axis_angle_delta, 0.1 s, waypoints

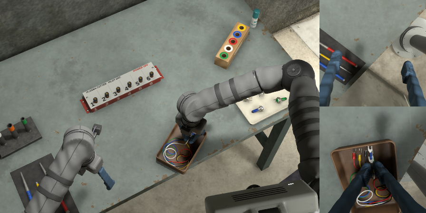R 502 -121 35, 2 -3 -100, -84 -54 0, 5. L 471 255 189, 2 -3 -100, -84 -55 0, 124. Camera -113 305 1624, 43 -21 -88, -45 -89 0

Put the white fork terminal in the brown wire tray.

right position: 0.0 0.0 0.0; rotation: -0.06 0.09 -0.99 0.5; gripper: 3.2
left position: 0.0 0.0 0.0; rotation: -0.16 0.99 -0.02 0.2; gripper: 12.4
